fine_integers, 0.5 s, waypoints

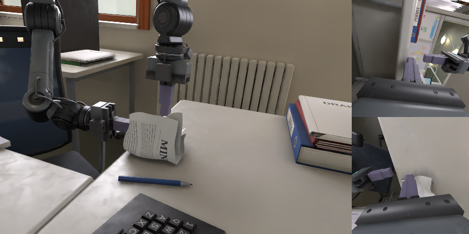R 482 39 73, -1 -5 -100, 99 -12 0, 0. L 407 54 8, 100 -8 1, -1 -1 100, 0. Base. Camera 599 -557 291, -14 92 -36, 98 18 7
48205,3910,7259,23325,20612,-571,0,40742,5438,824,12479,11419,11569,0,0,0,0

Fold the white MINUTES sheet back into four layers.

49109,3502,7361,23329,20609,-566,0,40365,5434,825,12448,11475,11631,1500,-10,-8,-5
